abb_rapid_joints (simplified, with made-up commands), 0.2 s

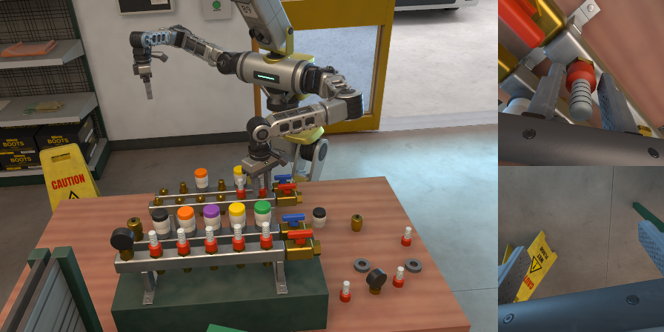R joints 17 104 1 108 -71 102 -121, 320 -440 1099, 0 0 -100, 65 76 0, 110. L joints 102 43 -104 82 -81 86 114, 517 248 985, 0 0 -100, 97 -24 0, 37. Torso joints 413. Base. Camera 1384 872 1759, -67 -51 -54, -58 81 -5
T_ROB_R: MoveAbsJ [16.8,103.5,0.7,108.5,-71.5,102.3,-121.2], v10, fine, tool0;
T_ROB_R: g_MoveTo 110.0;
T_ROB_L: MoveAbsJ [102.1,42.6,-103.5,82.1,-80.6,86.1,114.1], v10, fine, tool0;
T_ROB_L: g_MoveTo 36.5;
Set_torso [412.9];
Set_base [0.0,0.0,0.0];

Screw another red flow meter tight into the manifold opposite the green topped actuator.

T_ROB_L: g_MoveTo 0.0;
Set_base [-0.2,0.0,0.0];
